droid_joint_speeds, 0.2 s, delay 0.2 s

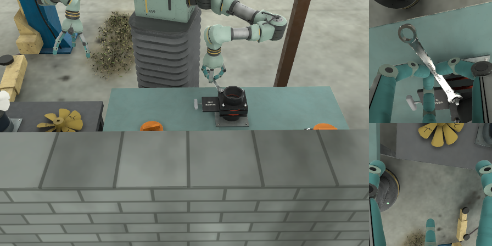R joints 85 65 -66 131 -145 128 -69, 431 -322 1073, 33 -9 -94, -9 -99 7, 142, tips 0 -82 147, 71 41 147, -71 41 147. L joints 72 72 -73 135 -133 115 150, 340 321 965, 2 0 -100, -58 82 -1, 7, tips 0 17 132, 6 -6 134, -5 -7 134. Torso joints 397. Base. Camera 1559 534 1979, -66 -19 -73, -27 96 -1

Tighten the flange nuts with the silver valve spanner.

[0.00, 0.00, 0.00, 0.01, 0.00, 0.01, 0.00, 0.00, 0.000, 0.000, 0.000, 0.000, 0.000, 0.000, 0.000, 0.000, 0.000, 0.00, 0.01, 0.00, 0.01, 0.00, -0.01, 0.00, 1.00, 0.000, 0.000, 0.000, 0.000, 0.000, 0.000, 0.000, 0.000, 0.000, 0.000, 0.000, 0.000, 0.00]
